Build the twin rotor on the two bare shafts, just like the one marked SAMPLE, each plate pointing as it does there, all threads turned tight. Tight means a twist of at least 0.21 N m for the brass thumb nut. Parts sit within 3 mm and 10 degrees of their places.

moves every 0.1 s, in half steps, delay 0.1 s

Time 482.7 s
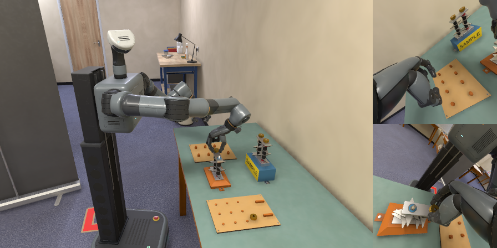C523 R534643514500600500410501544021t517527623i525562625m506565624r487540562e487570459 L519631571500600500401500485015t517475608i526431609m506456575r487460567e466627642

R502498501502610501500r500500497
R503498503500610500500t501510498i500494498m500493498e445470426
R502498501501610498500t502511497i500494497r500501498
R502498501501606498500t502512497m500493497r500501498e441450446
R503498500501602498500
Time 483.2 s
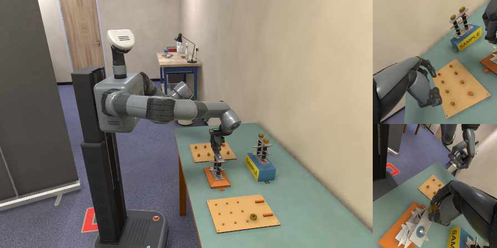C523 R534643515500600499491501600020t516527623i525562624m506565625r487541558e473561442 L518631571500600500401500485015t517475608i526431609m506456575r487460567e466627642

R503496500501578498500r500501499
R502496501501548498500m500492497
R503498503501532498500e492460509
R502498501501530498500t501510498i500495499m500493498r500501499
R502496501500530500500t500507499i500496500m500494498
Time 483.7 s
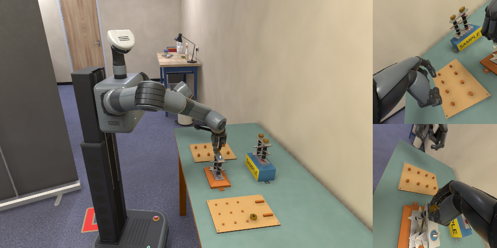C523 R534643515500600500540500592020t517528623i525562624m506565625r487542557e468549441 L519631571500600500401500485015t517475608i526431609m506456575r487460567e466627642

R500496503498530499500
R502498507500530497500
R500498503502526501500t501508498e508438556
R498498499502520501500
R500498497500518500500e486538454
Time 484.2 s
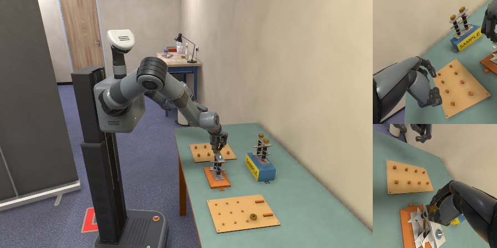C523 R534643515499600500560501580020t516526624i525560625m506564625r486543556e469535452 L518631571500600500401500485015t517475608i526431609m506456575r487460567e466627642

R502498494500518497500e486536460
R504498495500518497500
R503498497500518500500
R503498497500518500500t501510498
R500500497500518500500t501512497i500496498m500494497
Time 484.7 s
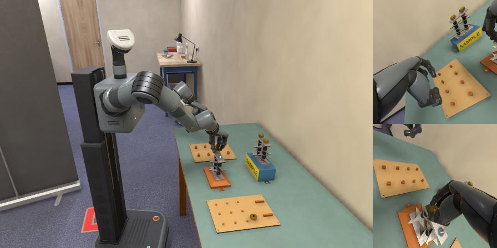C523 R534643515500600500573500568020t517526624i525561625m506564625r486543556e466546441 L518631571500600500401500485015t517475608i526431609m506456575r487460567e466627642

R501500496500516500500t500509498i500497499m500495498
R501500496500516500500t500510498i500496499m500494498
R501500498500518500500t500511497
R501500498500518500500t501512497i500494498m500493497
R500500497500516500500
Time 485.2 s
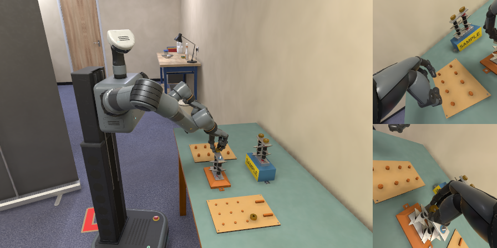C523 R534642515500600500583500555019t517527623i525561625m506565625r486543556e465551438 L518631571500600500401500485015t517475608i526431609m506456575r487460567e466627642

R500500497500534500500
R500502497500572500500
R501502498500598500500e536524522
R503500497500608500500
R501502498498610499500e563508562
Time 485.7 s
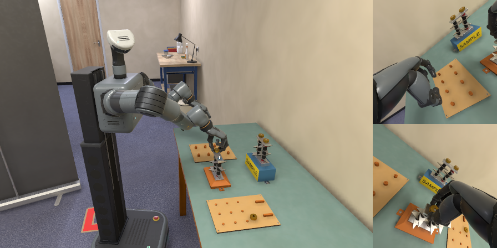C523 R534642515499600501599501490019t517527624i525561624m506564624r486543556e472556442 L518631571500600500401500485015t517475608i526431609m506456575r487460567e466627642

R500502497498610499500
R498500496500610500500e558512577
R497500497499610502500
R496500499499588502500e537504565
R496500499499544502500t499513497i500496499
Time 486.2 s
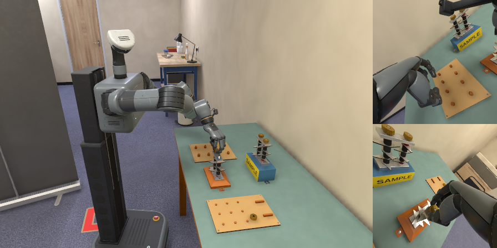C523 R535643514500600500546500411019t517527624i525561624m506564624r486543556e486559460 L519631571500600500401500485015t517475608i526431609m506456575r487460567e466627642

hold
Rt500510497i500497499m500494498
Rt500509498i500498500m500495499
hold
Rt501511497i500497499m500494498
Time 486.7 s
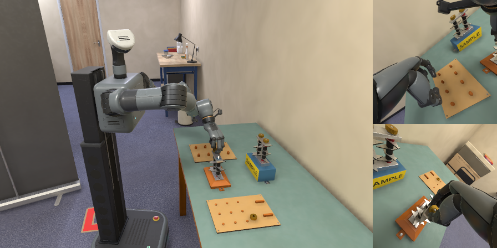C523 R534643514500600500542500409020t516526624i525561625m506564625r486543556e486559462 L518631571500600500401500485015t517475608i526431609m506456575r487460567e466626642

Rt501510498i500497499m500495498e499520489
Rt501509498i500498499e498540480
R500500497t500509498e498550480
R500502497e497552482
Rt500505499i500499500m500498499e497536487
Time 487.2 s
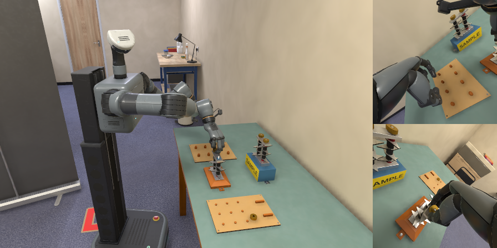C523 R535643514500600500542500409020t516526624i525561624m506564624r486543556e486569458 L519631571500600500401500485015t517475608i526431609m506456575r487460567e466627642

Rt500501500i500500501m500500501
R500500497500498500500t500499500i500501500m500501500
R497502497500496500500t500499500i500502500m500502500
R498500499500496500500t500498500i500503500m500503500
R498500499500496500500t500498500i500503500m500503500
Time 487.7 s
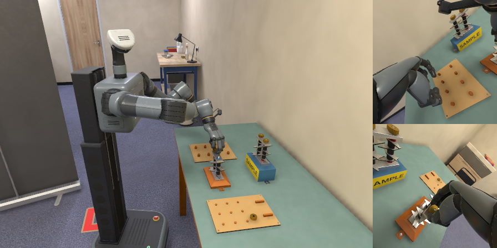C523 R534643514500600500544500410025t517523624i525563625m506566625r486543556e486570457 L518631571500600500401500485015t517475608i526431609m506456575r487460567e466626642

R500500500500472500500t500496500i501508500m500505500r500499504e490486484
R503500500500430500500r500499505
R502498501500402500500t500499500r500500506
R500498500500392500500t500502500r500499506
R500498500500390500500r500499505
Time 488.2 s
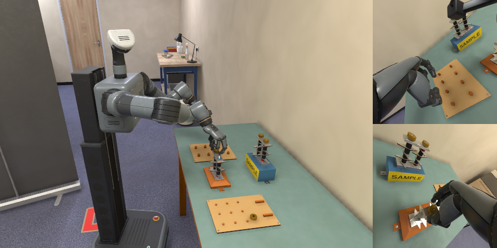C523 R535643514499600499590500456034t517521624i526571625m506571625r487542563e477567445 L518631571500600500401500485015t517475608i526431609m506456575r487460567e466626642

R499498502500390500500r500498504
R499498502501390498500r500499502e435480446
R500498503503392500500
R502498501502406501500
R500498500503428500500e489464501
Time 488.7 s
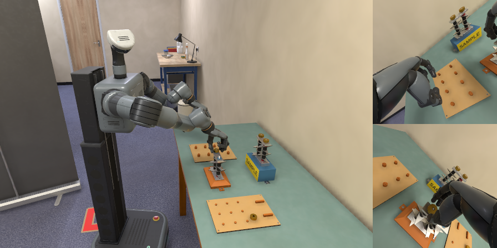C523 R534643515500600499586501551032t517522624i526571625m506571625r487540566e464561433 L518631571500600500401500485015t517475608i526431609m506456575r487460567e466627642

R500496503503442500500
R502496501502448501500
R502498501500450500500
R500498500500452500500e514494514
R498500499500452500500
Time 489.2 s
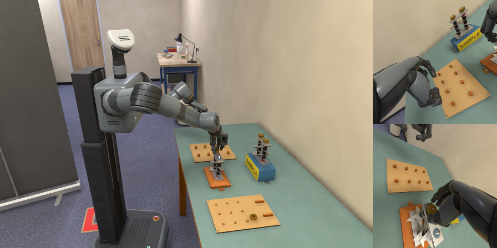C523 R534643515501600500551500586032t517522624i526571625m506571625r487540566e466553438 L518631571500600500401500485015t517475608i526431609m506456575r487460567e466627642

R496500499499450502500
R497500500499448502500
R497502500500432503500
R497502497500412503500e539550525
R497502497502398501500
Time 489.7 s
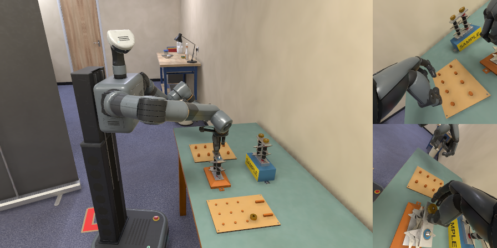C523 R534643514500600500492500600032t517522624i526571625m506571625r487540566e472565439 L518631571500600500401500485015t517475608i526431609m506456575r487460567e466627642

R498502499500392500500
R497502497499390502500e559532572
R497502497499390502500
R500500497497390500500e551514583
R500502497497390500500
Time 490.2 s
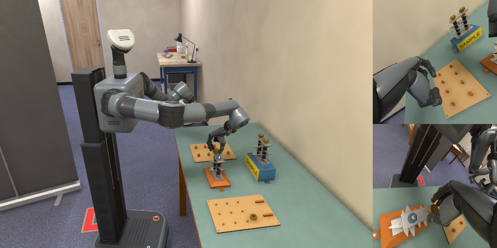C523 R534643514500600502410499544032t517522624i526571625m506571625r487540566e487573458 L518631571500600500401500485015t517475608i526431609m506456575r487460567e466626642

R501500498497420500500
R500500497496464499500
hold
hold
hold
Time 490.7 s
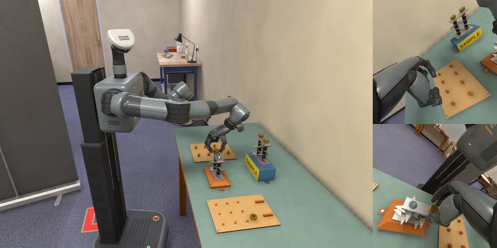C523 R534643513500600501400500509032t517522624i526571625m506571625r487540566e490574465 L518631571500600500401500485015t517475608i526431609m506456575r487460567e465626642

hold
R502502501500502500500t500504500i500496500m500497500
R502502501500504500500t500506500i499495500m500495500
R500500500500504500500i499495500m500495500
Rt500501500i499494500m500495500
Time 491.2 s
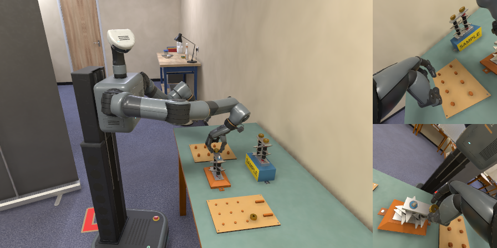C523 R534643513500600500401500511025t517526624i525567625m506567625r487540566e490575465 L518631571500600500401500485015t517475608i526431609m506456575r487460567e465626642

Ri499494500m500495500
Ri499494500m500500499
Rt500502499i500498499m500499499
Rt501508498i500498499m500497499
Rt501512497i500496498m500495498r500500497
Rt501510498i500496499m500495499
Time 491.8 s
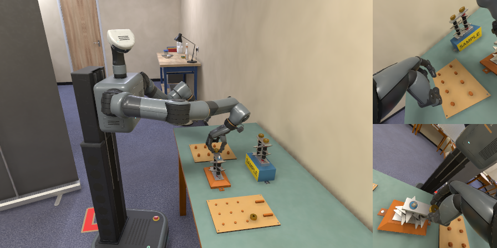C523 R534643513500600500401500512021t517527623i525563625m506565624r487540566e490575465 L519631571500600500401500485015t517475608i526431609m506456575r487460567e465626642

Rt501510498i500495499r500500497
R499500502500508500500m500495499r500500497e498494499
R499500502500546500500r500500497e486492473
R499498502500586500500r500500497
R500498500500606500500t501511497m500494498r500500497e462484427
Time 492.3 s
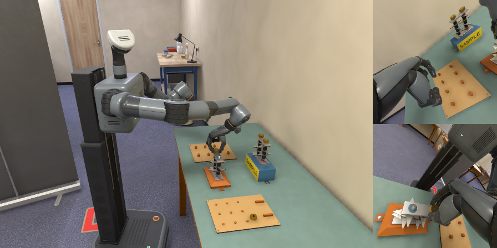C523 R534643514500600500410500544020t517527624i525562625m506565625r487540561e487574459 L519631571500600500401500485015t517475608i526431609m506456575r487460567e466626642

R502498501500610500500t501513497i500494498
R503498503500612500500t501514497m500493497r500501498
R504498501501610498500r500501498e438468428
R503496500501606498500
R503498500500602497500m500492497r500501499e446446458
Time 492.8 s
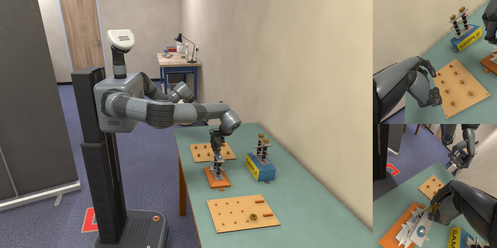C523 R534643515500600499491501600019t516528624i525562625m506565625r487541557e473566440 L518631571500600500401500485015t517475608i526431609m506456575r487460567e466627642

R503498500501582498500
R503496500501556498500e477452494
R503496500500546497500
R504496501500542497500t501510497m500492497r500501499e493448512
R503496500501542498500t501511497e498444522
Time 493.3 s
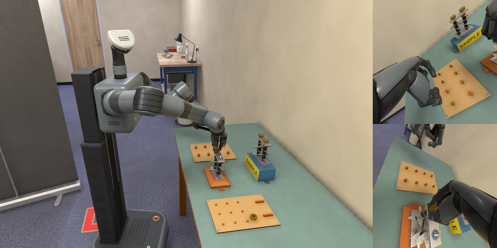C523 R534643515500600499547501588019t517528624i525562625m506566625r487542557e467552439 L519631571500600500401500485015t517475608i526431609m506456575r487460567e466627642

R501496498501542498500t501510497
R499498502501540498500t501509498i500495499m500493498
R499500502500540500500m500494498
R501498498501542498500
R503498497501542498500t501511497i500495498m500493497
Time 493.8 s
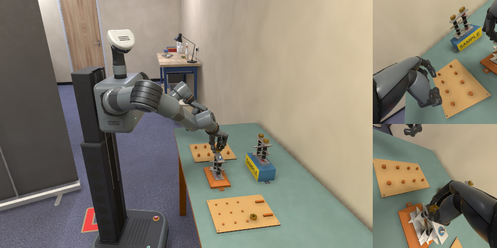C523 R534643515500600500577500564020t517527624i525562625m506565625r486543556e465553437 L519631571500600500401500485015t517475608i526431609m506456575r487460567e466627642

R501498496500550500500e501526493
R501500496500576500500t501509498m500494498
R501500498501600498500t501510498e533526520
R501500498501608498500t501512497m500493498
R501500498500608500500t500514497i500494499e561512555
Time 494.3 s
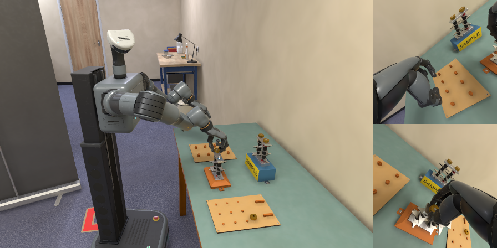C523 R534643515500600501600500494020t517527624i525562624m506564625r486543556e471560439 L518631571500600500401500485015t517475608i526431609m506456575r487460567e466627642

R500500497500610500500m500493497
R500500497497610500500e563514575
R497502497499610502500t501514496
R494502498499596502500e541516563
R494500498499556502500
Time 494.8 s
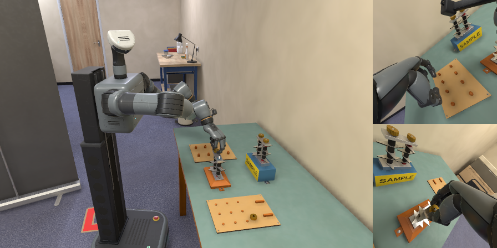C523 R535643514500600501549500413019t516527624i525561625m506564625r486543556e485565457 L519631571500600500401500485015t517475608i526431609m506456575r487460567e466627642

hold
R497498497499502502500
hold
hold
hold
